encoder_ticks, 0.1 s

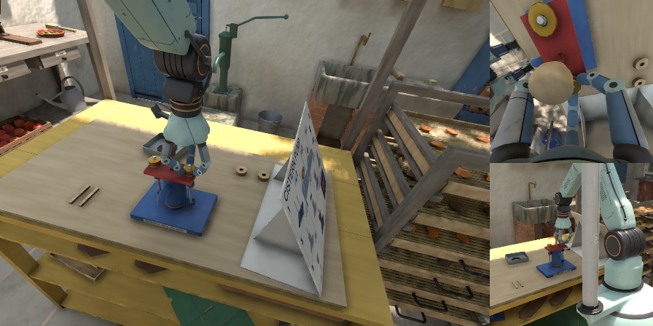R joints 3 24 108 1 44 46, 468 -27 180, 0 0 -100, 65 -76 0, 23, tips 0 -19 144, 19 7 145, -15 12 145. Torso joints 314. Base. Camera 85 -206 547, 77 10 -63, 21 -97 11
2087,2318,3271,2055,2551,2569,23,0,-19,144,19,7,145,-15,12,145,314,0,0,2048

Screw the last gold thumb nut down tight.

2086,2318,3271,2055,2551,2573,27,0,-22,145,21,9,145,-17,14,145,314,0,0,2048
